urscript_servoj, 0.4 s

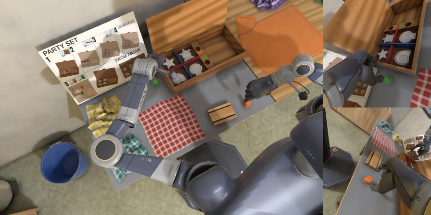R joints 98 78 -93 131 107 -70 -51, 267 -205 87, 0 0 -100, 17 99 0, 28, tips 15 17 125, 15 77 125, 6 44 74, -10 40 66, -22 39 60. L joints 40 92 -92 83 93 -51 -2, 576 108 116, 0 0 -100, -71 70 0, 22, tips 15 -21 124, 15 -72 125, 6 -44 74, -10 -40 65, -22 -39 59. Torso joints 483. Base. Camera 162 301 946, 29 -14 -95, -47 -88 -1
servoj([1.7056, 1.3685, -1.6297, 2.2859, 1.8670, -1.2240, -0.8920]) # right
rq_move(181) # right
set_thumb([0.015, 0.017, 0.125]) # right
set_index([0.015, 0.077, 0.125]) # right
set_middle([0.006, 0.044, 0.074]) # right
set_ring([-0.010, 0.040, 0.066]) # right
set_little([-0.022, 0.039, 0.060]) # right
servoj([0.6946, 1.6061, -1.6098, 1.4445, 1.6318, -0.8866, -0.0408]) # left
rq_move(197) # left
set_thumb([0.015, -0.021, 0.124]) # left
set_index([0.015, -0.072, 0.125]) # left
set_middle([0.006, -0.044, 0.074]) # left
set_ring([-0.010, -0.040, 0.065]) # left
set_little([-0.022, -0.039, 0.059]) # left
set_torso([0.483])
set_base([0.000, 0.000, 0.0000])

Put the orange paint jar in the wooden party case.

rq_move(182) # right
set_thumb([0.015, 0.017, 0.124]) # right
set_middle([0.006, 0.044, 0.075]) # right
servoj([0.7714, 1.5555, -1.6655, 1.4971, 1.5356, -0.8267, 0.0410]) # left
rq_move(189) # left
set_thumb([0.015, -0.019, 0.124]) # left
set_index([0.015, -0.074, 0.125]) # left
set_middle([0.006, -0.044, 0.075]) # left
set_ring([-0.010, -0.040, 0.066]) # left
set_little([-0.021, -0.039, 0.060]) # left
set_base([0.000, 0.000, -0.0001])
